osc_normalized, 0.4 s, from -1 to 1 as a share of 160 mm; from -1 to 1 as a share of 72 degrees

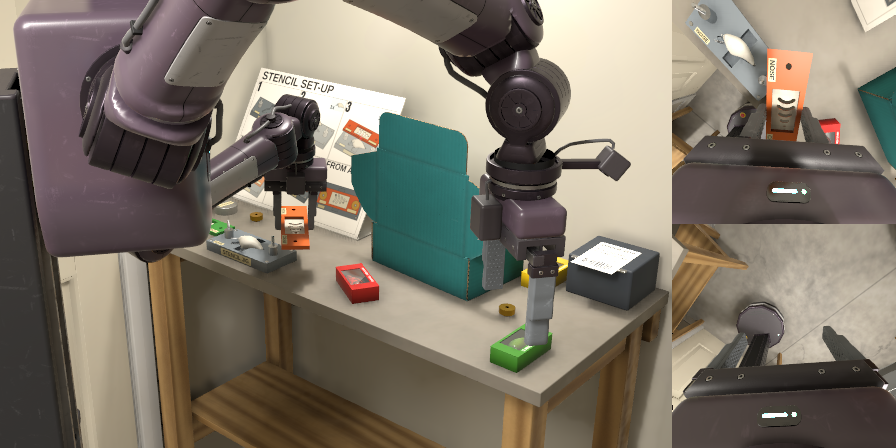R 418 -294 321, 0 0 -100, 0 -100 0, 110. L 312 507 98, -2 10 -99, 99 -12 -4, 49. Base. Camera 91 -1088 753, 17 91 -38, 98 -19 -1

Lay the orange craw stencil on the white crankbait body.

[-0.001, 0.004, 0.001, 0.000, 0.000, 0.000, -1.00, -0.357, 0.431, -0.100, -0.056, -0.040, 0.470, 0.27, 0.000, 0.000, 0.000]
